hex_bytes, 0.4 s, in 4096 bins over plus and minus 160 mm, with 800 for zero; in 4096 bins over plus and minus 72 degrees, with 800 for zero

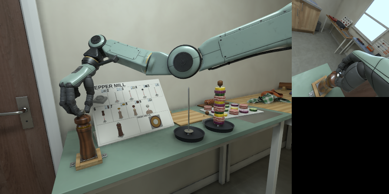R -236 125 486, 0 100 0, -59 0 -80, 16, tips 20 39 148, 31 74 150, 8 74 150, -13 51 68. Base. Camera 325, -1 19 98, 100 6 0

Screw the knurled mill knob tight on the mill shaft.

7FD8017E2800800800FE580280D8018007EE7FF8047F47FC8008077F1800800800
